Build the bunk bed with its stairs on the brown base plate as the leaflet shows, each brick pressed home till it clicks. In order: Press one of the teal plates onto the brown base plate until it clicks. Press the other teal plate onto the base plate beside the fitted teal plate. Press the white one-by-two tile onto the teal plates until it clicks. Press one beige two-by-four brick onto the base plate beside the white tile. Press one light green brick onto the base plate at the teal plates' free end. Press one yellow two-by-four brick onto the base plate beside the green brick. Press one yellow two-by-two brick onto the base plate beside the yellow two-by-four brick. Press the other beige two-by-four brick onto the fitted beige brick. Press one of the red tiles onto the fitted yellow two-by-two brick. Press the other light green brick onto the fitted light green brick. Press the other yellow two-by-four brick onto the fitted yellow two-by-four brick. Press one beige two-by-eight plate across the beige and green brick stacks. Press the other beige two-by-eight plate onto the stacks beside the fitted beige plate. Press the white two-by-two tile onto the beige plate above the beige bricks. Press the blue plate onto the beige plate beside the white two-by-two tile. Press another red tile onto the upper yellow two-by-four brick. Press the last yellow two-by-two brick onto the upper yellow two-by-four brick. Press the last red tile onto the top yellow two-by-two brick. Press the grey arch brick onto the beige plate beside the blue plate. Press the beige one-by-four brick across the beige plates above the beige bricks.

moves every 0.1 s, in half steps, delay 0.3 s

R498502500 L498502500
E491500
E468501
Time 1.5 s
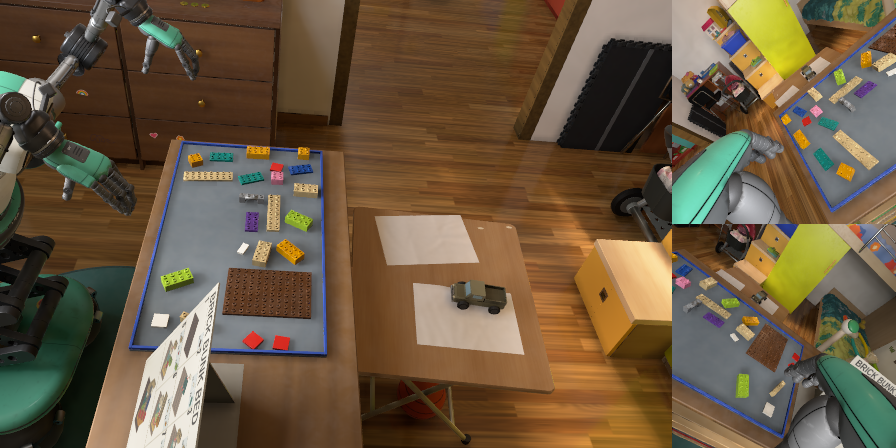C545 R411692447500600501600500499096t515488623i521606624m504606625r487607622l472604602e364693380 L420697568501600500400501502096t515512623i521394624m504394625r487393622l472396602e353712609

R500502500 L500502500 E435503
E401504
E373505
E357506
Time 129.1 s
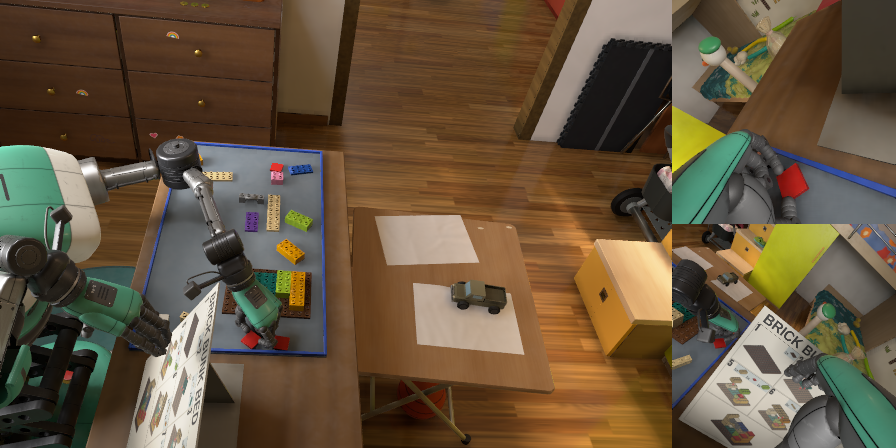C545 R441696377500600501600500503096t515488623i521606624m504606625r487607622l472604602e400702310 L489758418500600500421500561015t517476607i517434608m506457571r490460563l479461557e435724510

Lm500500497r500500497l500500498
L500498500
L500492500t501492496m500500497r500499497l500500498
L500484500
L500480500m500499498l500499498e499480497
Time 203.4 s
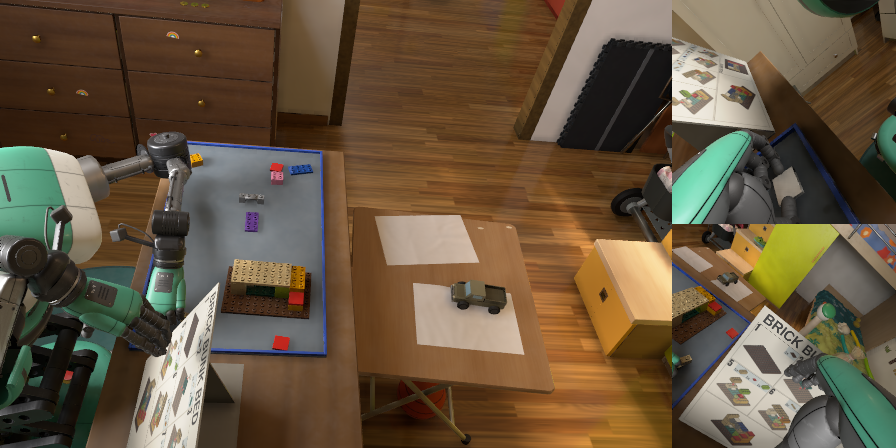C545 R441696377500600501600500503096t515488623i521606624m504606625r487607622l472604602e400702310 L439758424500600500500500600015t517475607i518434608m506456566r490460558l479459553e425732528

hold
hold
Lm500499499r500499499l500500499
L502500501
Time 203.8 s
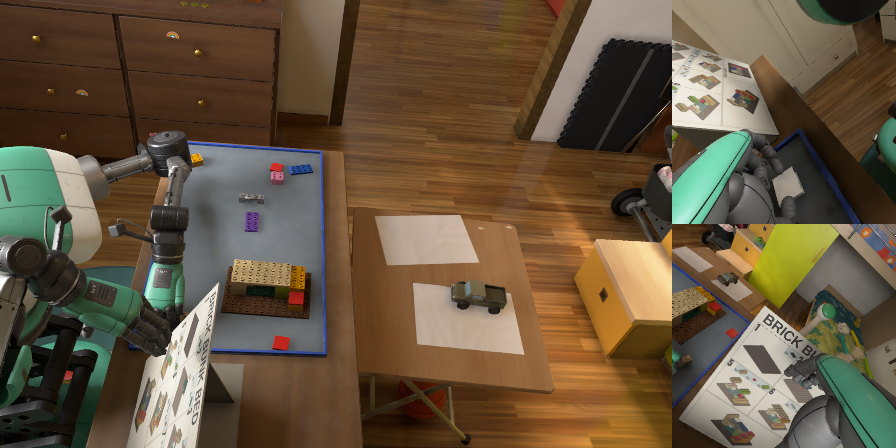C545 R441696376500600501600499503096t515488623i521606624m504606625r487607622l472604602e400702310 L439754423500600500500500600015t517475607i518434609m506456563r490459557l478458552e425731527

L506486506
L513470513
L535460531501500503500
L558456547e494482506
L575460562501502503500e493484507
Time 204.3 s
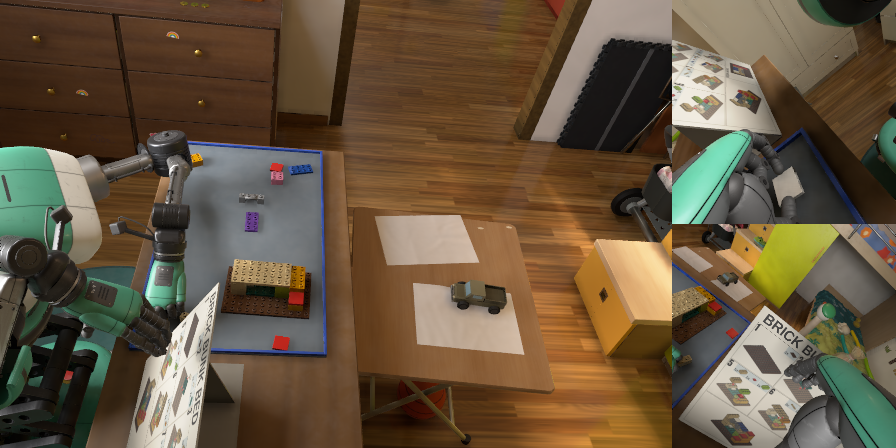C545 R441696377500600501600500503096t515488623i521606624m504606625r487607622l472604602e400702310 L440752424500600500500500600016t517475607i518434609m506455562r490458556l478458551e425731527

L583466567e495484504
L586474571501502503500
L587478572
L587486572
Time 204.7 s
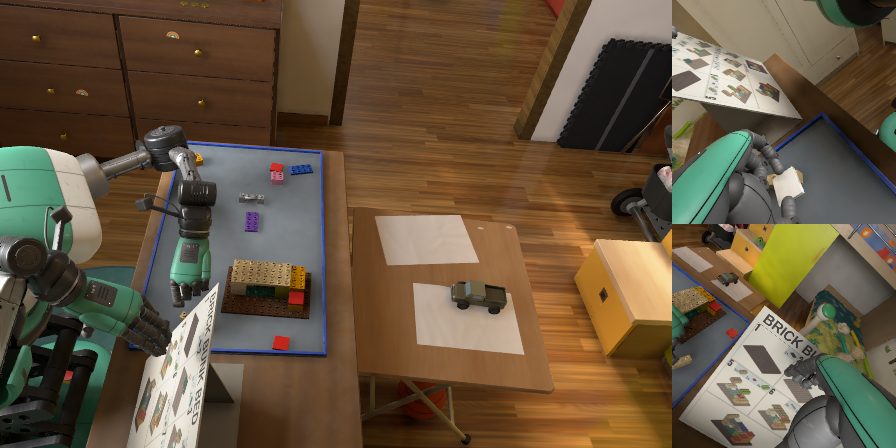C545 R441696377500600501600500503096t515488623i521606624m504606625r487607622l472604602e400702310 L453743434498600500501500600016t517475607i518434609m506455562r490458556l478458551e424728529

L585492568502500501500
L572502558503500502500
L555508545
L529516525
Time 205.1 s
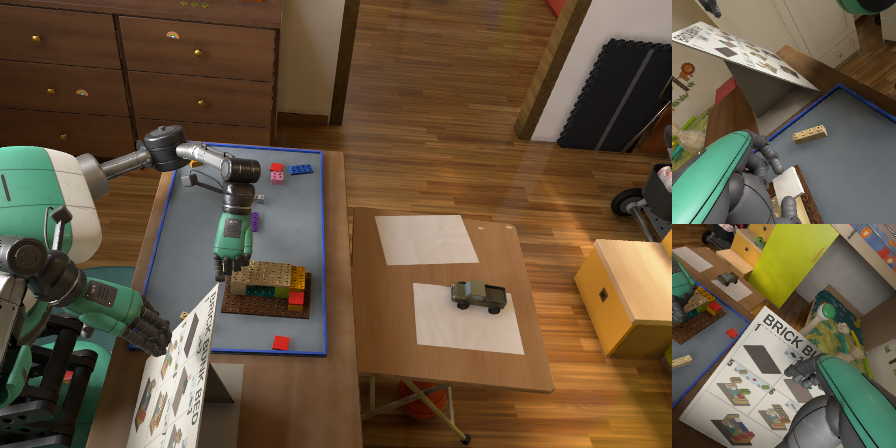C545 R441696377500600501600499503096t515488623i521606624m504606625r487607622l472604602e400702310 L469739446497600500501500600016t517475607i518434609m506455562r490458556l478458551e424728528

L510520511500500500500
L501516503
L498510499
hold
